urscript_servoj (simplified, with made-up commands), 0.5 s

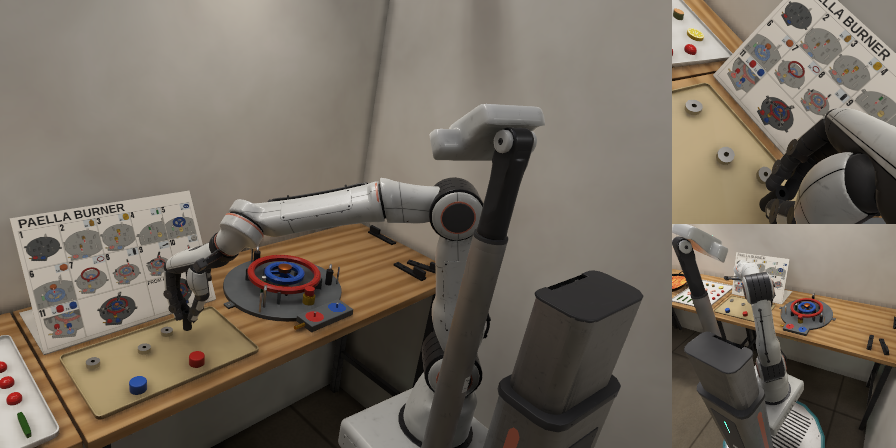R joints -49 4 105 -36 45 27, 480 430 86, 1 0 -100, 91 42 1, 8, tips 21 51 176, 34 79 178, 9 80 178, -14 58 84, -30 58 76. Torso joints 301. Base. Camera -480 796 760, 72 -57 -39, -58 -81 12
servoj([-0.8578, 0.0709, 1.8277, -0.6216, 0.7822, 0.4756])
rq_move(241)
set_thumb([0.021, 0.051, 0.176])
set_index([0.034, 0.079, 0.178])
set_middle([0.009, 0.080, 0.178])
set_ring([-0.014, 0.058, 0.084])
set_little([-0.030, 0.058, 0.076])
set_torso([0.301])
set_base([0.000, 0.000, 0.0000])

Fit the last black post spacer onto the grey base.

servoj([-0.7086, -0.0715, 1.8580, -0.4718, 0.8588, 0.1711])
rq_move(255)
set_thumb([0.024, 0.068, 0.171])
set_index([0.032, 0.068, 0.174])
set_middle([0.009, 0.072, 0.175])
set_ring([-0.014, 0.060, 0.080])
set_little([-0.030, 0.059, 0.072])
